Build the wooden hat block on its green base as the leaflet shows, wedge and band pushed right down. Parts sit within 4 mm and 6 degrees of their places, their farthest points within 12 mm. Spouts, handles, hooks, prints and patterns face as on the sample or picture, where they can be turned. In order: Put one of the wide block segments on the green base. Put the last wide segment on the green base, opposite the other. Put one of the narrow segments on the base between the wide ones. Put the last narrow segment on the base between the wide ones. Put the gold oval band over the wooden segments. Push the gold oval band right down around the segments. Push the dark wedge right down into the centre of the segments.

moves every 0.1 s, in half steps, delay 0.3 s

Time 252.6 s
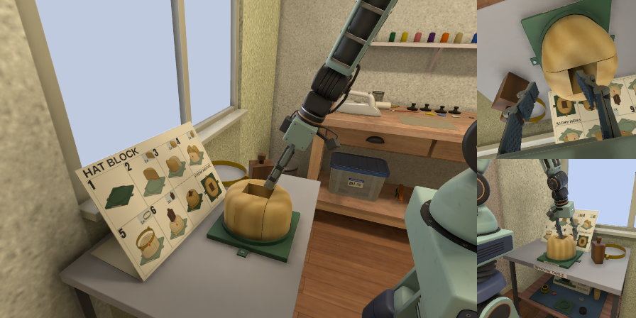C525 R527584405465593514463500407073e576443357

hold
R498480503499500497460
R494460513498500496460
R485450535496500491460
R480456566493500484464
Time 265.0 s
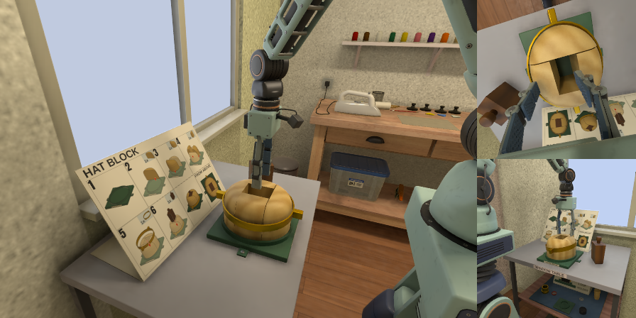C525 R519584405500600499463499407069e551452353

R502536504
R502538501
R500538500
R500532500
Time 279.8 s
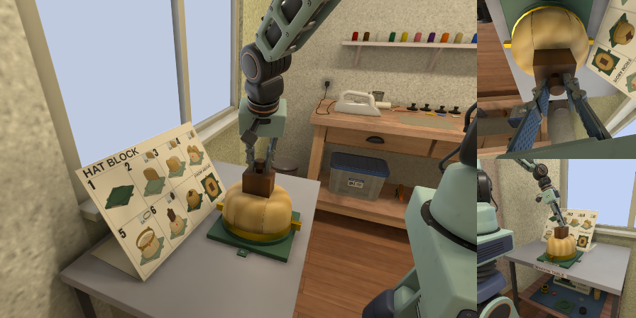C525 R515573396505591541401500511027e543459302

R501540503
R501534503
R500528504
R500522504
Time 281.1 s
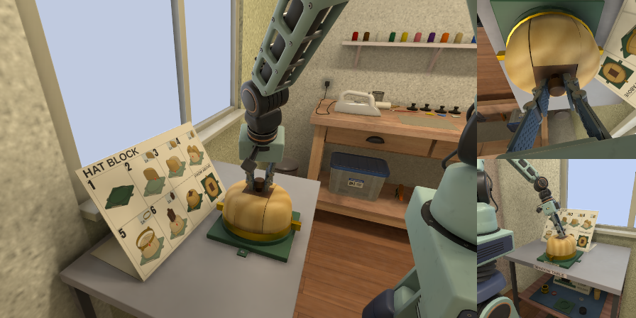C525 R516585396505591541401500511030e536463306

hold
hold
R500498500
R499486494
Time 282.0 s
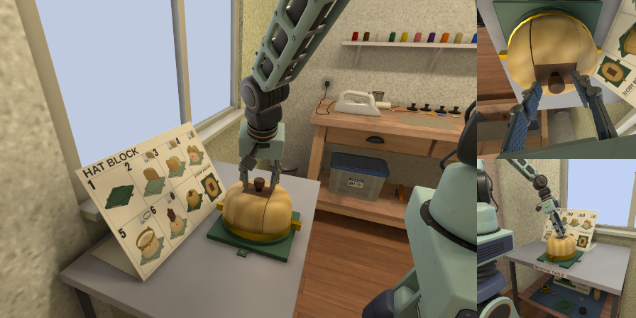C525 R516581394505591541401500511059e541461302

R497446475
R497462482
R498482492
hold
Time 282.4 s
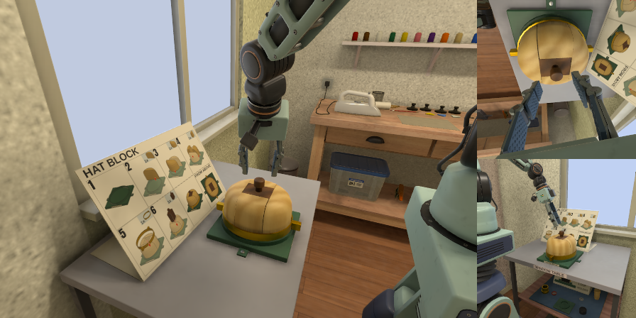C525 R515566387504591541401500511059e551458293

hold
hold
hold
hold
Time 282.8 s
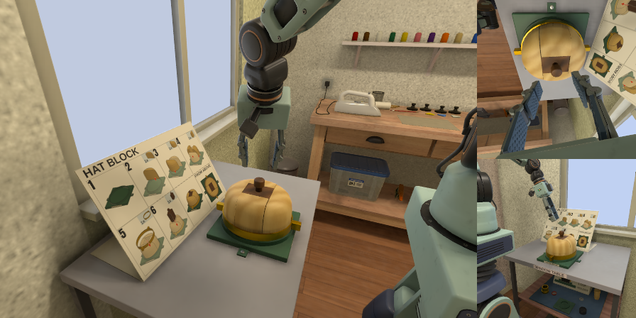C525 R515563386505591541401500511059e553458291

hold
hold
hold
hold
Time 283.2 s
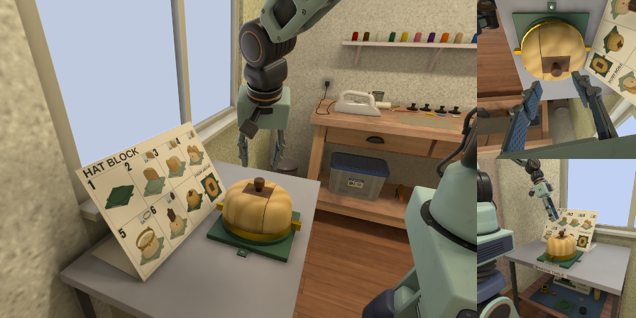C525 R515563386505591541401500511059e552458292

hold
hold
hold
hold
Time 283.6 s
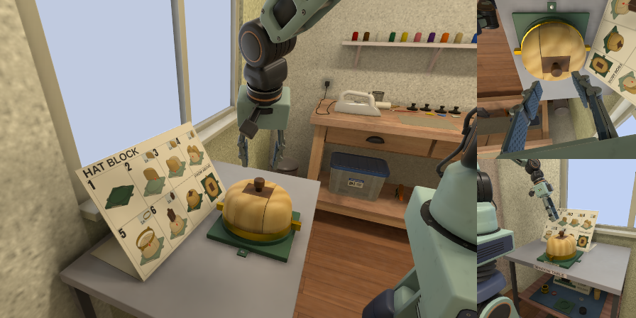C525 R515563386505591541401500511059e552458291

done
